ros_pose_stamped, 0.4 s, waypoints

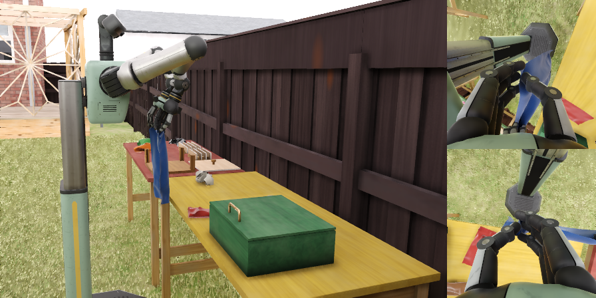R 280 -79 373, -45 0 -89, -23 96 12, 0, tips 0 -10 144, 23 -2 145, 0 7 149, -23 -2 145. L 278 103 372, -46 0 -89, 89 1 -46, 0, tips 0 7 146, 23 -3 146, 0 -10 149, -23 1 146. Base. Camera -101 -2019 634, 33 93 -18, 94 -34 1
right_pose: {position: {x: 0.2796, y: -0.0790, z: 0.3733}, orientation: {x: 0.129, y: -0.964, z: -0.033, w: 0.230}}
right_gripper: {position: 0.0000}
right_thumb: {thumb_x: 0.0000, thumb_y: -0.0102, thumb_z: 0.1441}
right_index: {index_x: 0.0230, index_y: -0.0023, index_z: 0.1446}
right_middle: {middle_x: 0.0000, middle_y: 0.0072, middle_z: 0.1486}
right_ring: {ring_x: -0.0230, ring_y: -0.0023, ring_z: 0.1450}
left_pose: {position: {x: 0.2777, y: 0.1033, z: 0.3724}, orientation: {x: -0.683, y: -0.692, z: 0.164, w: 0.169}}
left_gripper: {position: 0.0000}
left_thumb: {thumb_x: 0.0000, thumb_y: 0.0072, thumb_z: 0.1462}
left_index: {index_x: 0.0230, index_y: -0.0031, index_z: 0.1456}
left_middle: {middle_x: 0.0000, middle_y: -0.0098, middle_z: 0.1487}
left_ring: {ring_x: -0.0230, ring_y: 0.0010, ring_z: 0.1460}
base: {forward: 0.0000, left: 0.0000, turn_left: 0.000}

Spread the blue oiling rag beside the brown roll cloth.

right_pose: {position: {x: 0.2799, y: -0.0787, z: 0.3269}, orientation: {x: 0.129, y: -0.964, z: -0.033, w: 0.230}}
right_thumb: {thumb_x: 0.0000, thumb_y: -0.0050, thumb_z: 0.1417}
right_middle: {middle_x: 0.0000, middle_y: -0.0013, middle_z: 0.1449}
right_ring: {ring_x: -0.0230, ring_y: -0.0025, ring_z: 0.1449}
left_pose: {position: {x: 0.2777, y: 0.1030, z: 0.3268}, orientation: {x: -0.683, y: -0.692, z: 0.166, w: 0.165}}
left_gripper: {position: 0.0002}
left_thumb: {thumb_x: 0.0000, thumb_y: -0.0032, thumb_z: 0.1415}
left_index: {index_x: 0.0230, index_y: -0.0012, index_z: 0.1448}
left_middle: {middle_x: 0.0000, middle_y: 0.0012, middle_z: 0.1447}
left_ring: {ring_x: -0.0230, ring_y: 0.0030, ring_z: 0.1450}
base: {forward: -0.0001, left: -0.0001, turn_left: 0.000}
